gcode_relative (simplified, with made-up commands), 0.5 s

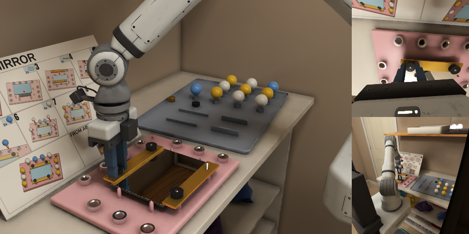R 539 371 59, 0 0 -100, 20 -98 0, 25. Base. Camera 59 841 475, 52 -74 -41, -82 -58 0

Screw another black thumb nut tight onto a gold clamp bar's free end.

G91 G1 X-0.1 Y0.7 Z-0.1 A-0.1 B0.1 C-34.3 S0.0
